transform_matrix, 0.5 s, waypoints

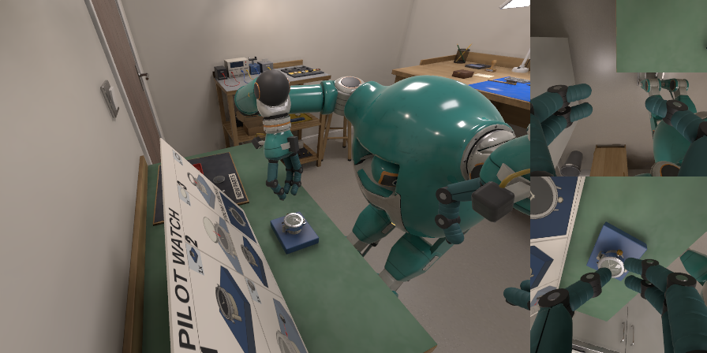R 431 24 110, -1 27 -96, -86 -50 -13, 14, tips 0 -17 145, 12 14 146, -12 14 146. L 351 371 233, 0 -1 -100, -4 -100 1, 56, tips 0 37 135, 12 -36 136, -12 -36 136. Base. Camera 622 446 479, -26 -78 -57, -93 35 -5
right matrix: 0.518 -0.856 -0.011 0.431 -0.823 -0.501 0.267 0.024 -0.234 -0.129 -0.964 0.110; gripper: 0.014; thumb: 0.000 -0.017 0.145; index: 0.012 0.014 0.146; middle: -0.012 0.014 0.146
left matrix: 0.999 -0.045 0.002 0.351 -0.045 -0.999 -0.009 0.371 0.003 0.009 -1.000 0.233; gripper: 0.056; thumb: 0.000 0.037 0.135; index: 0.012 -0.036 0.136; middle: -0.012 -0.036 0.136
base: 0.000 0.000 0.000

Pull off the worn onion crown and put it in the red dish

right matrix: 0.517 -0.856 -0.011 0.431 -0.823 -0.501 0.267 0.024 -0.234 -0.129 -0.964 0.110; gripper: 0.016; thumb: 0.000 -0.017 0.146; index: 0.012 0.016 0.146; middle: -0.012 0.016 0.146
left matrix: 0.961 -0.277 0.011 0.363 -0.276 -0.960 -0.048 0.378 0.024 0.043 -0.999 0.202
